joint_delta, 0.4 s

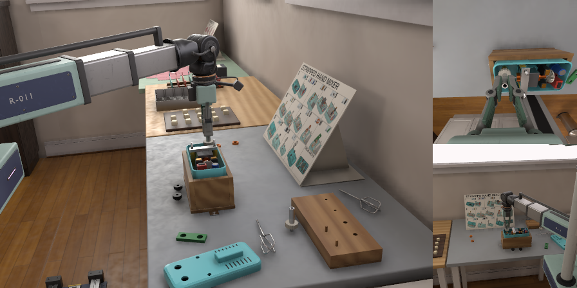R joints -32 93 104 102 0 -93 31, 614 355 161, 0 0 -100, 1 -100 0, 12. Torso joints 686. Base. Camera 493 -791 562, 12 93 -36, 99 -14 -5

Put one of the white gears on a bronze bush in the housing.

R500496500500500504500495 B500500500
